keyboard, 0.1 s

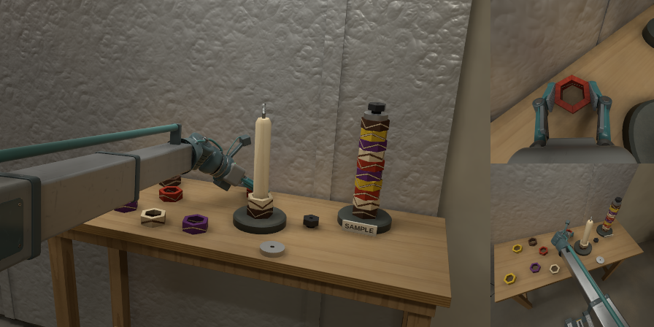R 46 480 1244, 71 57 41, 51 0 -86, 55. Camera 506, 1 31 95, 100 -3 0

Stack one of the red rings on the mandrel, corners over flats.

> a1 r22 s1 x9
